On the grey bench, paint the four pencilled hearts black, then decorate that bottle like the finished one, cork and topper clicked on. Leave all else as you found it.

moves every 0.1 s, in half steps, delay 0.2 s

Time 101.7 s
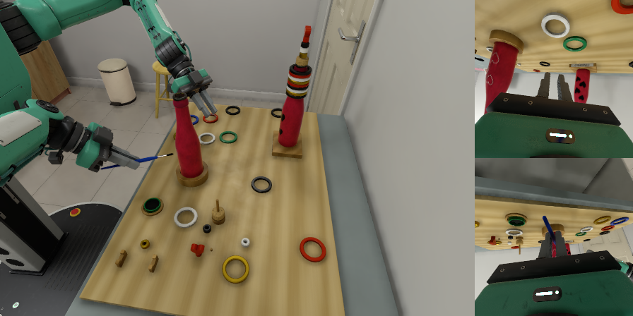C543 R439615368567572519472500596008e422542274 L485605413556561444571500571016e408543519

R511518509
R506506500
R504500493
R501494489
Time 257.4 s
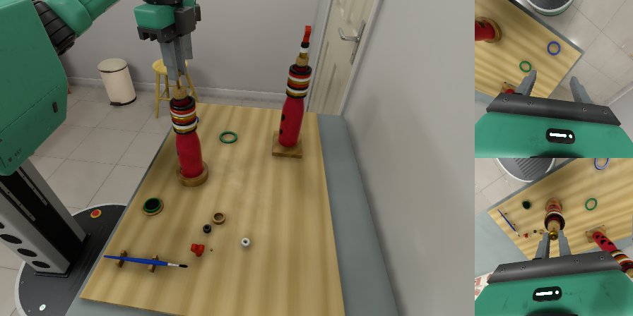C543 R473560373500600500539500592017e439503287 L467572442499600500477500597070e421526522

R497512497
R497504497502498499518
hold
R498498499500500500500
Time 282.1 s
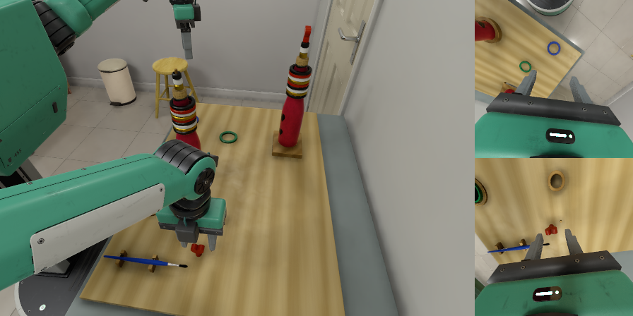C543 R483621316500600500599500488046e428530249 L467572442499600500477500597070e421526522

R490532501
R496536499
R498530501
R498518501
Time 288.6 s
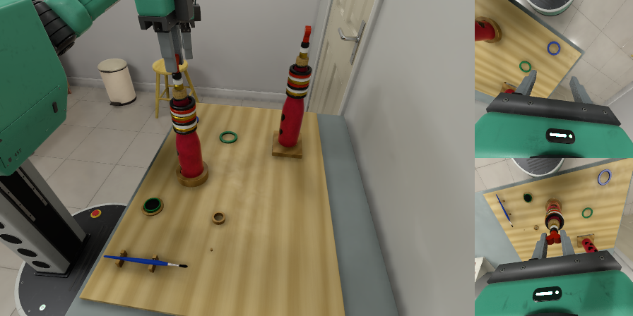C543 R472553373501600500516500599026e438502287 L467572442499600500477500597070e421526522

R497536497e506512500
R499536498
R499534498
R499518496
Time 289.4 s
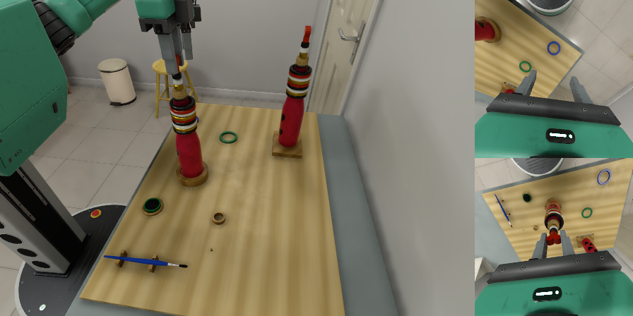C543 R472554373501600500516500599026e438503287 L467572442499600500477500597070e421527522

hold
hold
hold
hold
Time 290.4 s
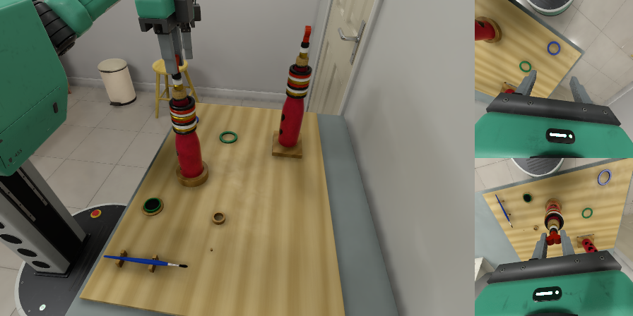C543 R472554373501600500516499599026e438503287 L467572442499600500477500597070e421526522

hold
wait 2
R497496497
R497480497
R495460497500500500509
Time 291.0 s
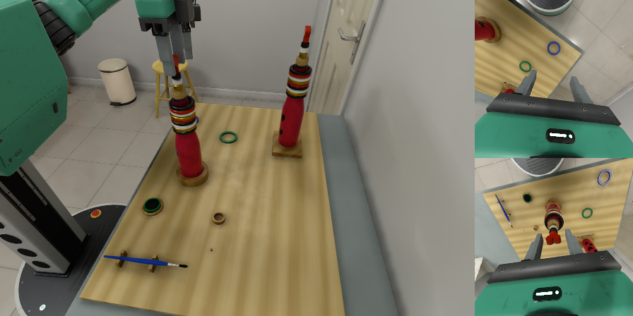C543 R472554373501600500516500599046e438503287 L467572442499600500477500597070e421526522

R489440497e486474508
R482428495500500500517e479468506
R461426489e474468495
R444434481500500500507e470472484
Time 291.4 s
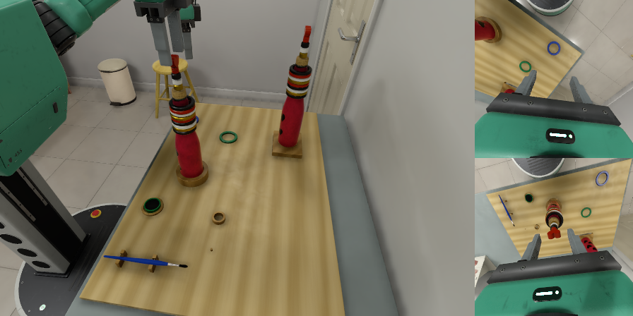C543 R471545373500600500516500599066e435498288 L467572442499600500477500597070e421526522

R444452481
R454470485
R474488491
R491496497
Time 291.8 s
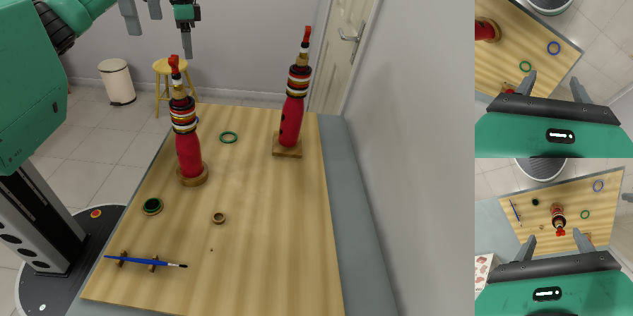C543 R461532370501600500516500599077e429493284 L467571442499600500477500597070e421526522

hold
hold
hold
hold
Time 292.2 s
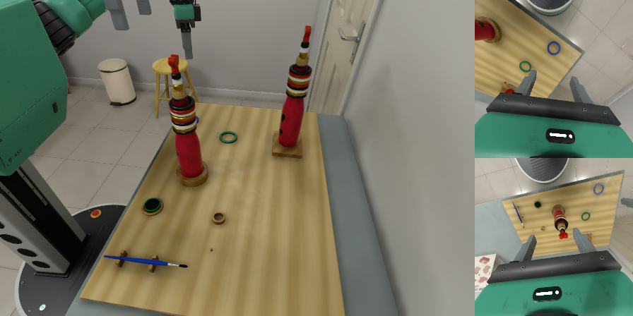C543 R459532370500600500516500599077e429492284 L467572442499600500477500597070e421526522

hold
hold
hold
hold
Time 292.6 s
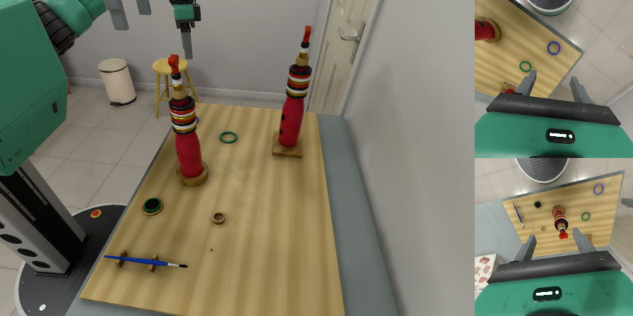C543 R459532370500600500516500599077e429492284 L467572442499600500477500597070e421526522

hold
hold
hold
hold
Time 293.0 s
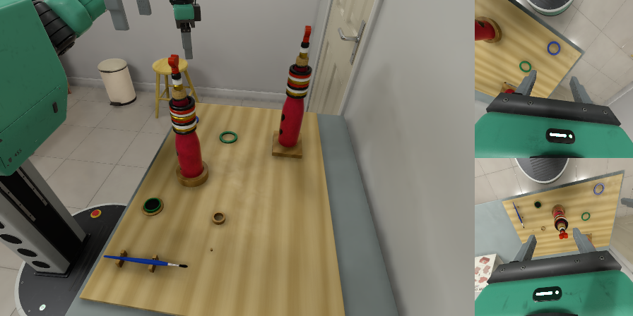C543 R459532370500600500516500599077e429492284 L467572442499600500477500597070e421526522

done
